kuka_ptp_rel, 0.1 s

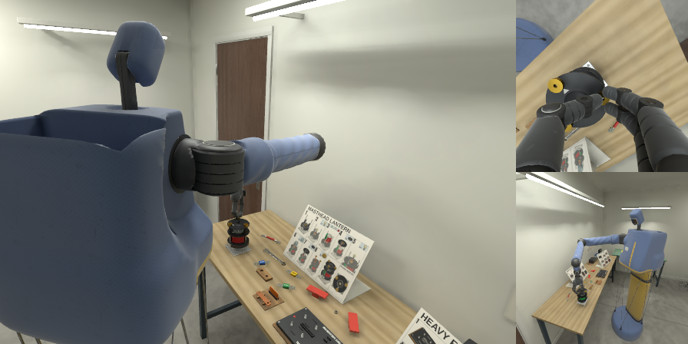R joints 86 26 -102 94 -76 -7 155, 781 -78 1032, 5 0 -100, 100 6 5, 0, tips 0 -10 172, 15 10 176, -15 15 177. Torso joints 934. Base. Camera -627 -501 1780, 92 21 -32, 23 -97 3

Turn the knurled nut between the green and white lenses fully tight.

PTP_REL {A1 0.02, A2 0.03, A3 0.01, A4 0.10, A5 -0.01, A6 -0.03, A7 0.06}
GRIP(30.4)
SET_thumb({thumb_x 0.0, thumb_y -2.7, thumb_z 0.9})
SET_index({index_x 0.0, index_y 2.3, index_z 0.0})
SET_middle({middle_x 0.0, middle_y 1.0, middle_z 0.0})
